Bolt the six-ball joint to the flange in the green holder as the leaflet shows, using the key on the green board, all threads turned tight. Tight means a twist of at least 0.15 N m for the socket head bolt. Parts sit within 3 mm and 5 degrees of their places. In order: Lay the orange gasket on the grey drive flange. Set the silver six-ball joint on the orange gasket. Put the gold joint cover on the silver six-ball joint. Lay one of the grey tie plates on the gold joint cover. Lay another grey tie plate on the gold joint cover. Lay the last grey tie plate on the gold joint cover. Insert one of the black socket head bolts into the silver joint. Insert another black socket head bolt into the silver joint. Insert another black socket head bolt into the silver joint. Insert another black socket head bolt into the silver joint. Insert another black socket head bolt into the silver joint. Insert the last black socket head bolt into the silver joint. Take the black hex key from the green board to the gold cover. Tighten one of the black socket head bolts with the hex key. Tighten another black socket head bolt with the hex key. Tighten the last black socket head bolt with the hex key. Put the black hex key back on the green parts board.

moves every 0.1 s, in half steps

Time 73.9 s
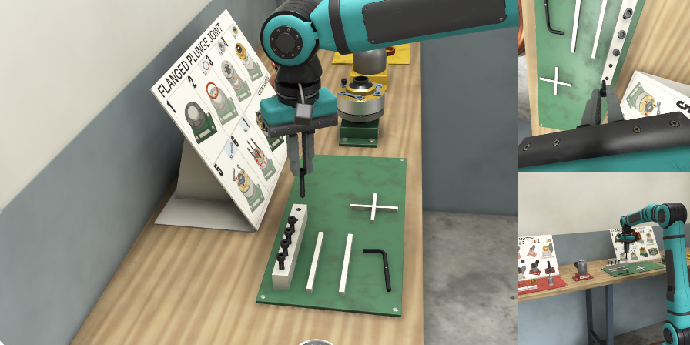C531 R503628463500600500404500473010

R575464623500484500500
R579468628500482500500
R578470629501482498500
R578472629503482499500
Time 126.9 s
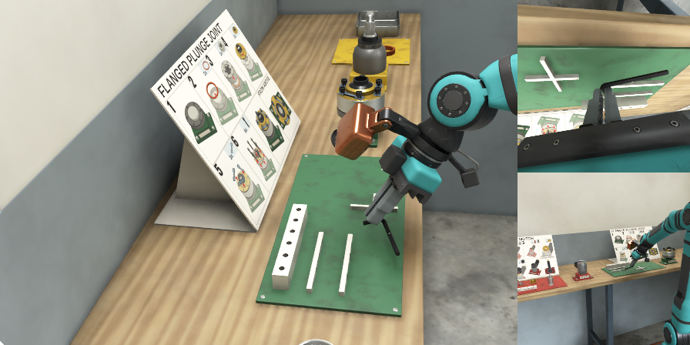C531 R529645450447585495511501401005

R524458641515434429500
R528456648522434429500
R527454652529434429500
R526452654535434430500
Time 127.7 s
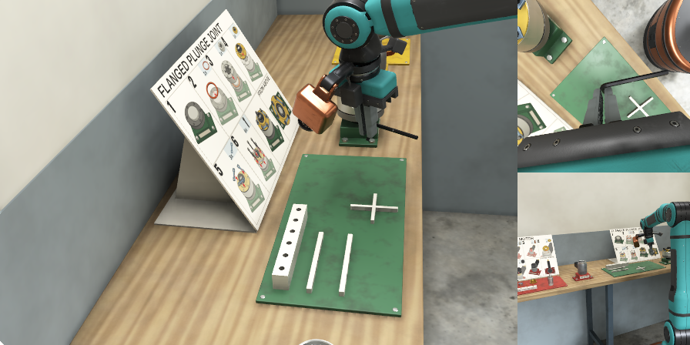C531 R535632495513598514572500431005

R510440661563432454500
R507440654563434461500
R503444642561440469500
R500452617553450478500
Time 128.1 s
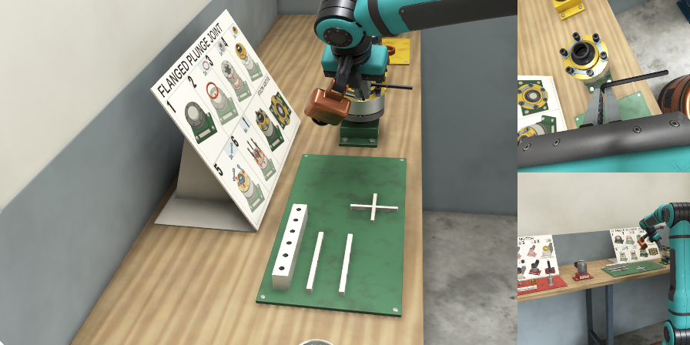C531 R536623520522583551592500460005

R497464587541462487500
R498476550526476492500
R498488522514486497500
hold
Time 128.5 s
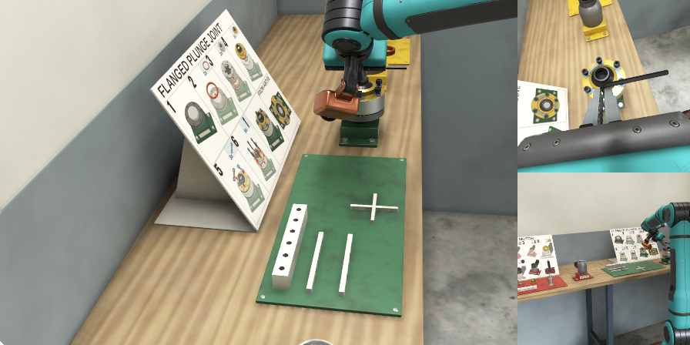C531 R536619532517571568597500477005

R500496500
hold
hold
R502510497
R502522497
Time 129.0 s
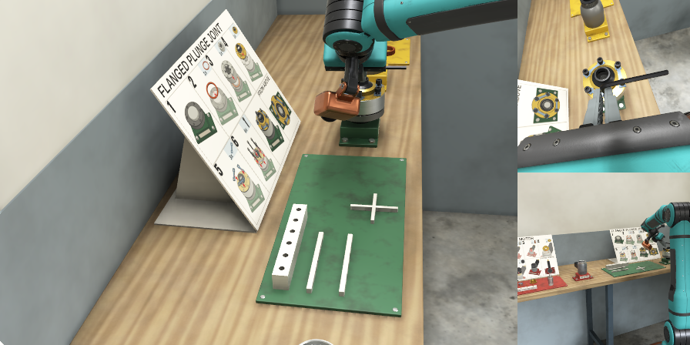C531 R536620532516571569597500477005

R502528497
R502524497
R501514498
R503506499
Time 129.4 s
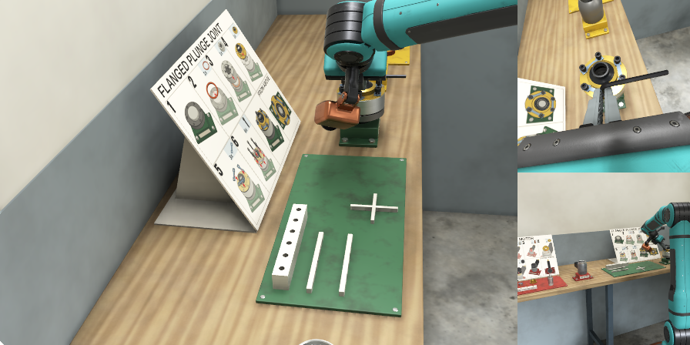C531 R536624532516571569597500477005

R503502499
R504500498
R502500497
R499500497
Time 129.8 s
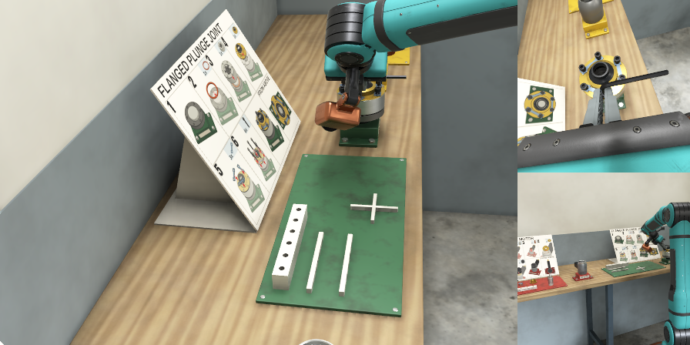C531 R536624532516570569597500477005

R499500497
R501500498
hold
R503500499
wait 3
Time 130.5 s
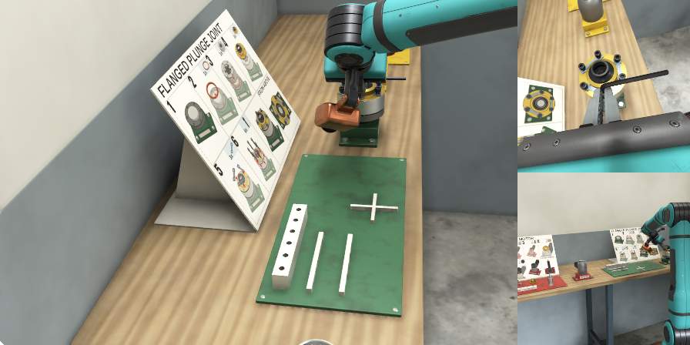C531 R536625532516571569597500477005

R501498498
R501500498500500500510
hold
hold
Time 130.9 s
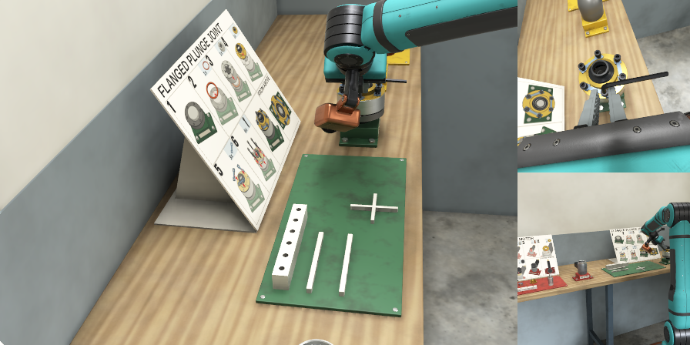C531 R536625532516571569597500477015

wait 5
R502496497
hold
hold
R497492475
R492486455499502502500
R490486454489512503500
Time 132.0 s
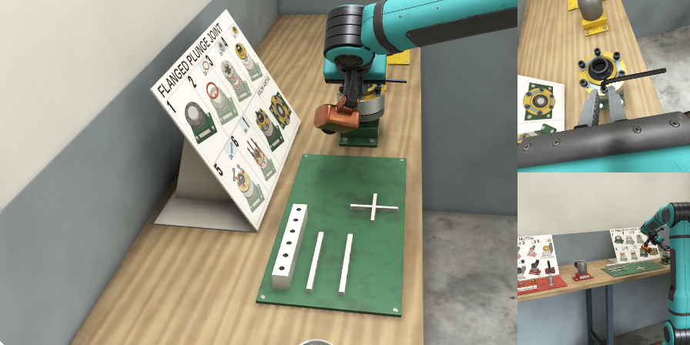C531 R535625529516571569597500477015

R493490473477524507500
R495496490461540514500
R492500498453550520485
R489498498449556526500
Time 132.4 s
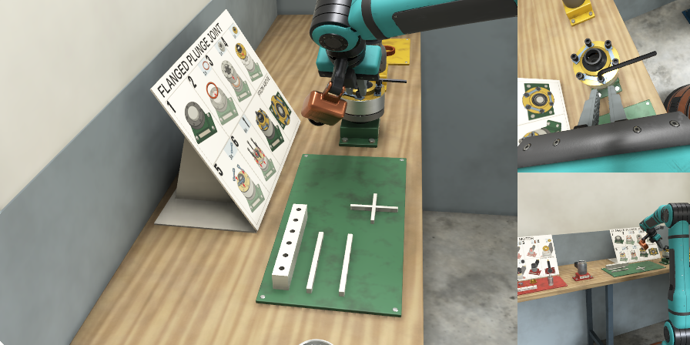C531 R534624526522582552592500460012

R487496499449558530500
R484496500451558534500
R482494499454558538500
R481494500461554537500
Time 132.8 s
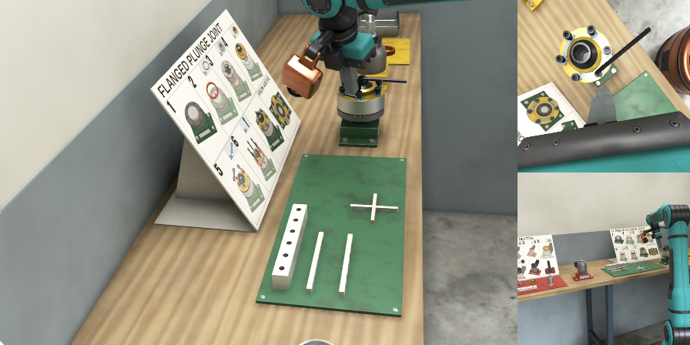C531 R531624526518596521575501433000

R483492501467550536500
R486492501474540531500
R490494501481530524500
R494494499491518515500
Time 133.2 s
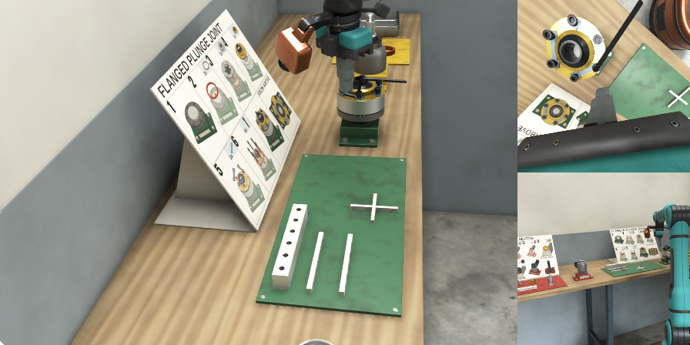C531 R529623526505600503558500418000

hold
hold
R501496498499500502500
hold
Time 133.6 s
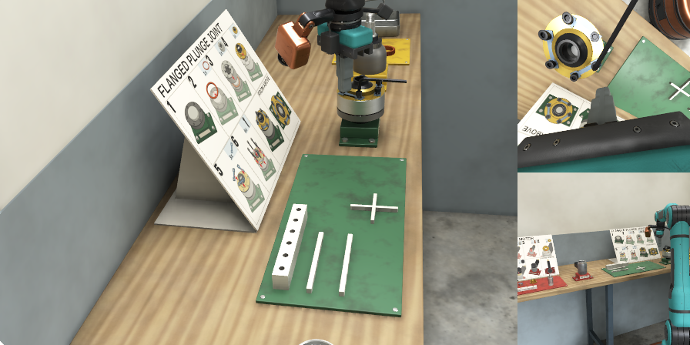C531 R528623526500600500553500415000

hold
hold
R500498528
R501498557
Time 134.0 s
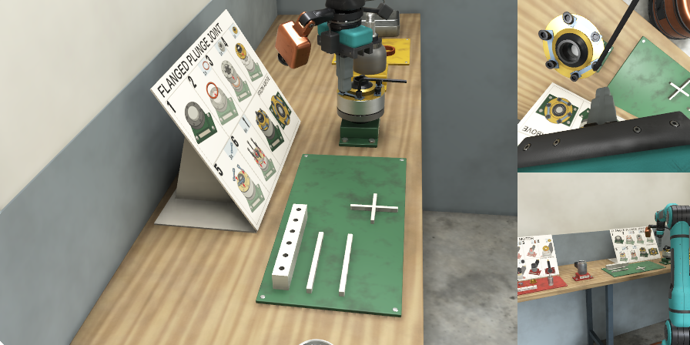C531 R528623526500600500553500415000

R514498577
R533500576500502500500
R557496553500510500500
R574496528500520500500
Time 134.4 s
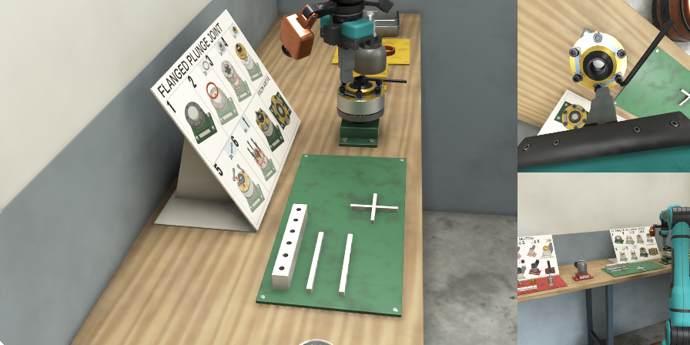C531 R531623539500600499552500415000

R579496494501526498500
R575496466503530499500
R551496439503532499500
R525496424502532501500
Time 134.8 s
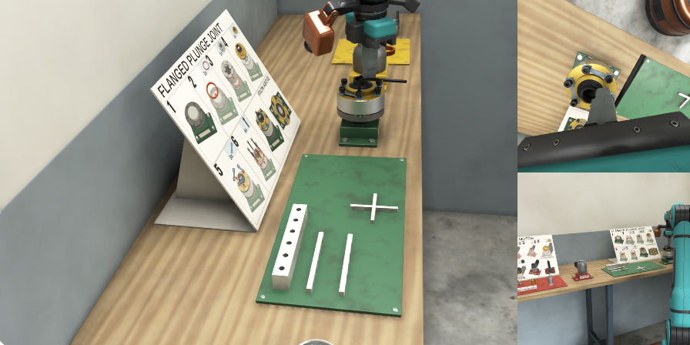C531 R543623536500600500538500408000

R489498421500532500500
R458496430500532500500
R435498456500532500500
R424498487500532500500
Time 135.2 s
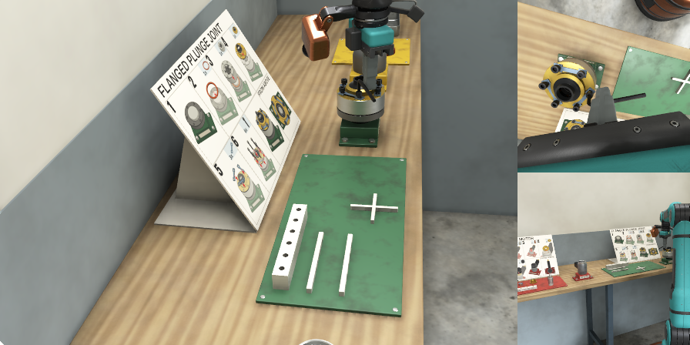C531 R540623526500600500523500403000

R428498522500532500500
R440498548499532502500
R470496568499532502500
R501496575499532502500
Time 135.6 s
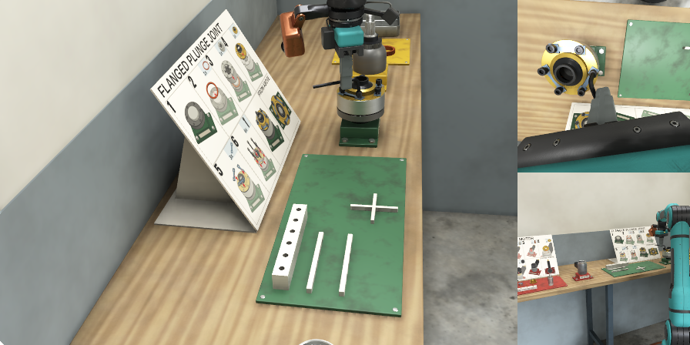C531 R529623529500600500506500400000

R536496568500532500500
R561496551500530500500
R577496519500530500500
R580496488502532501500
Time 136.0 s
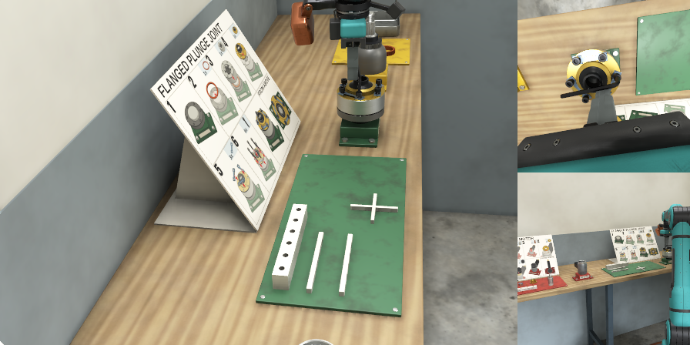C531 R534623540500600499488499401000

R567496454503532499500
R544496431503532499500
R511498420501532498500
R479498422500532500500
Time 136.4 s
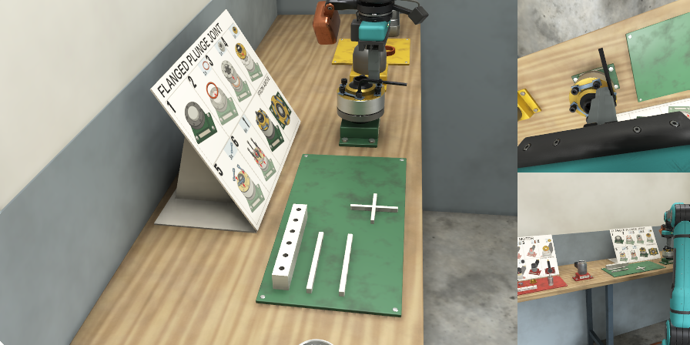C531 R544623532500600500469500405000

R449498441500532500500
R430498465500532500500
R424498498500532500500
R430498530500532500500
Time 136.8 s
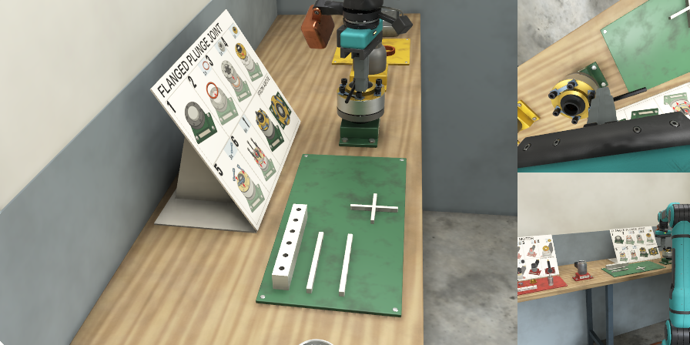C531 R536623525500600500454500411000

R451496557499530502500
R479496574499530502500
R515496575499532502500
R545498565500532500500
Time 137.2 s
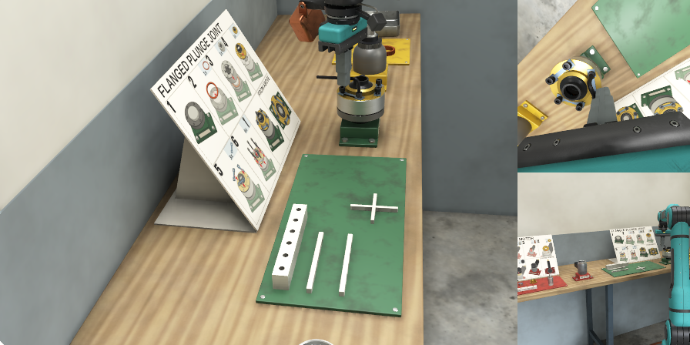C531 R528623534500600500440500420000

R571496538500532500500
R581496509500532500500
R577496474503532499500
R561496446503532499500
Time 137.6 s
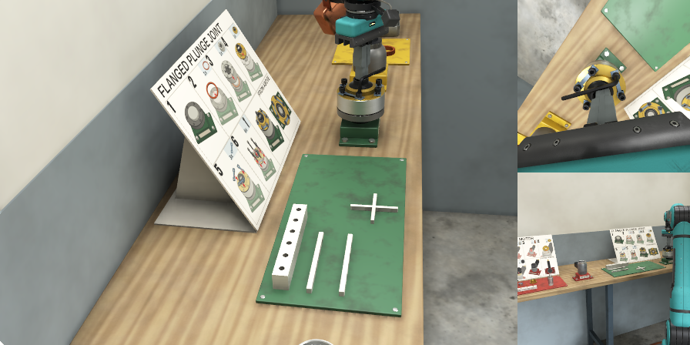C531 R540623539500600499425499434000

R531498425501532498500
R500496418500532500500
R466498428500532500500
R442498446500530500500
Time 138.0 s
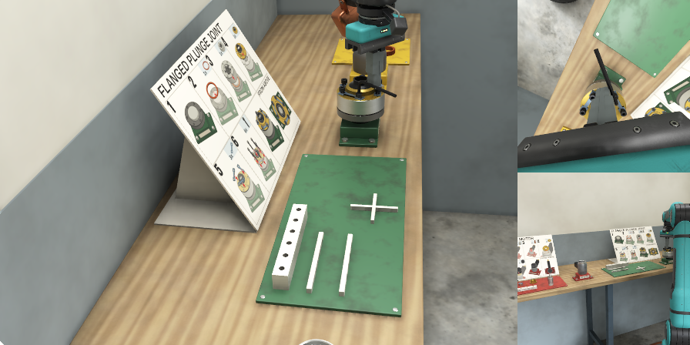C531 R542623528500600500414500448000

R426498479500530500500
R424498510500530500500
R437498542500532500500
R459498564500532500500
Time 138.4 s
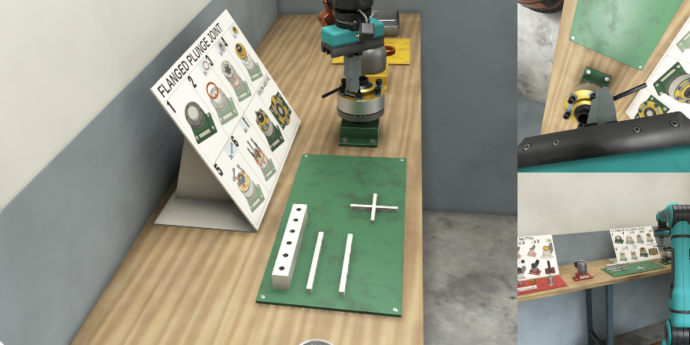C531 R530623527500600500407500464000

R494496576499532502500
R525496574499532502500
R556496555500532500500
R576496529500532500500
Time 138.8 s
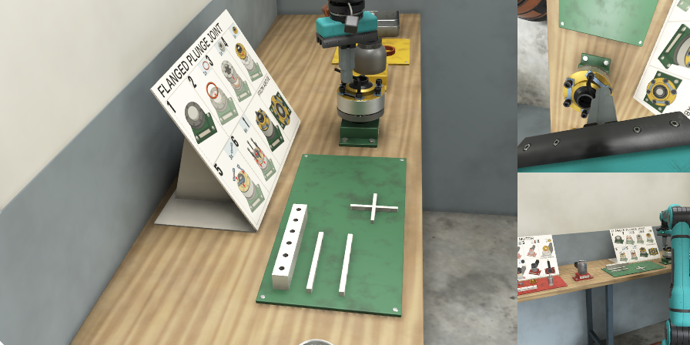C531 R530623538500600499402500479000

R579496494500532500500
R573496465502532501500
R549496438503532499500
R523496423501532498500
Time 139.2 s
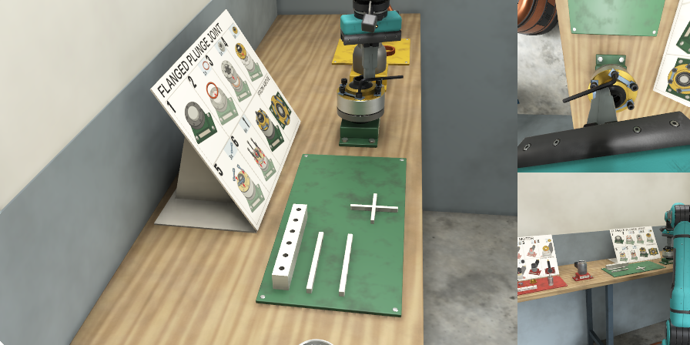C531 R543623536499600500400499499000

R488498423501532498500
R458498430500532500500
R434498458500532500500
R424498487500530500500
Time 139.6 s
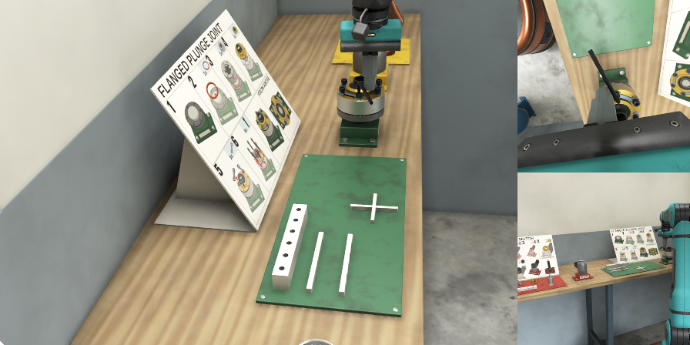C531 R538623525500600500401500517000

R427498524500530500500
R441498551499532502500
R472496570499532502500
R503496577499530502500
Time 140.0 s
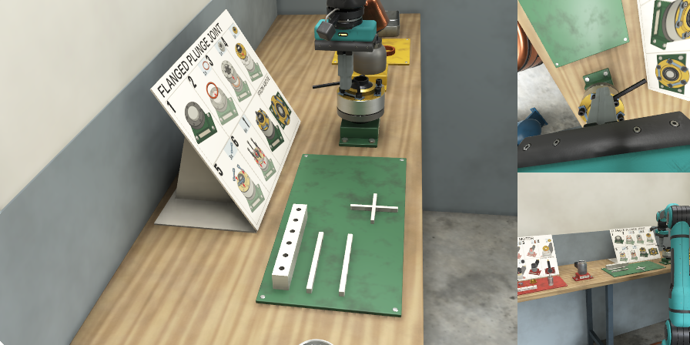C531 R529623530500600500405500531000

R526496565500522500500
R541496548
R546496528
R545496515
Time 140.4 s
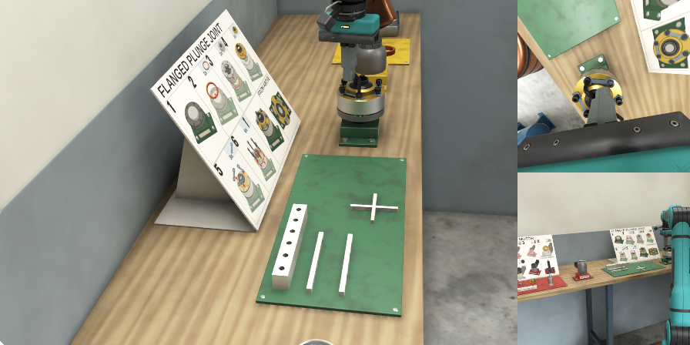C531 R532623539500600499409500542000

R543498507
R537498501
R529498499
hold
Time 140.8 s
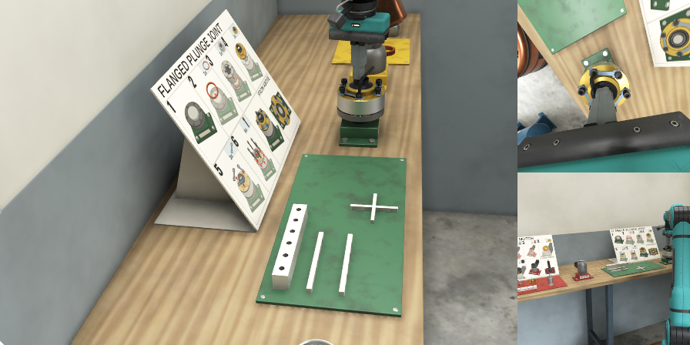C531 R537623540499600499410499543000

hold
hold
hold
R499490502
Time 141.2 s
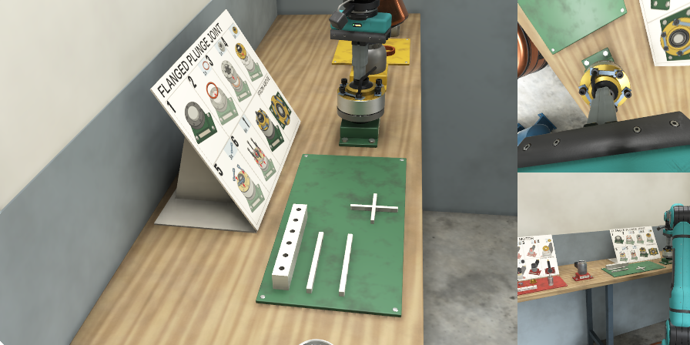C531 R537623540499600499410499543000

R487484502
R487474490502502497500
R492472471501504498500
R499482455501508498500
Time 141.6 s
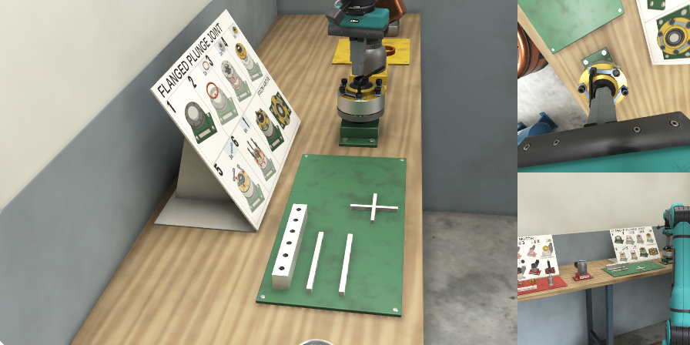C531 R536621541500600500410500544000

R505496449500510500518
R507520462
R505536477
R503532490500502500500
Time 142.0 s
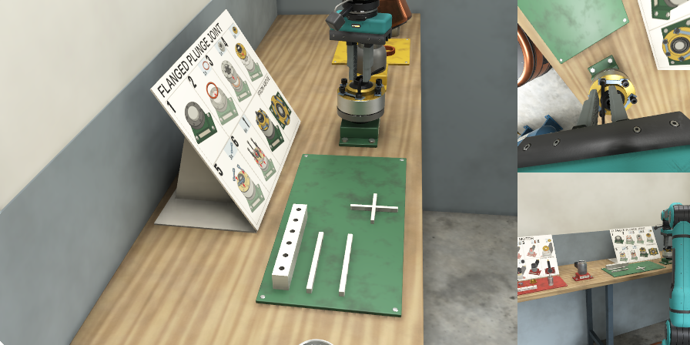C531 R536621534500600500412500548018

hold
hold
hold
hold
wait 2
